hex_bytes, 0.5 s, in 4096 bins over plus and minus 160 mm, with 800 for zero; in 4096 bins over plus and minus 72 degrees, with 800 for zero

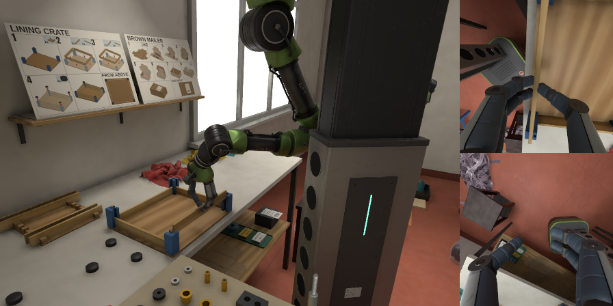R 730 305 1232, -1 100 3, 15 3 -99, 44, tips 0 -31 146, 12 30 146, -12 30 146. L -80 458 857, 5 100 -3, -85 6 52, 1, tips 0 9 144, 12 -10 146, -12 -10 146. Base. Camera 553, 1 31 95, 100 -2 0

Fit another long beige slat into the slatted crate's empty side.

800800800800800800A688008008008008008008008008007FF81C9FE800800800FFF800800800800800800800800800800800800
